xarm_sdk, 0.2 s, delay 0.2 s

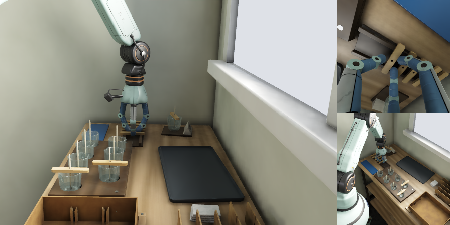R 434 267 31, 0 0 -100, 0 100 0, 25, tips 0 -26 147, 15 9 147, -15 8 147. Base. Camera 475 -847 390, 6 96 -26, 100 -5 4
arm.set_servo_cartesian([433.8, 266.7, 30.5, -179.9, -0.1, -179.8])
arm.set_gripper_position(148)
arm.move_thumb(0.0, -26.4, 146.6)
arm.move_index(15.3, 8.7, 147.0)
arm.move_middle(-14.8, 8.5, 146.7)
base.move(0.0, 0.0, 0.0)

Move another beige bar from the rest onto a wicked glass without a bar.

arm.set_servo_cartesian([433.3, 264.0, 24.2, -179.9, -0.1, -179.9])
arm.set_gripper_position(152)
arm.move_thumb(0.0, -26.0, 146.7)
arm.move_index(14.8, 8.7, 145.8)
arm.move_middle(-17.0, 9.3, 147.3)
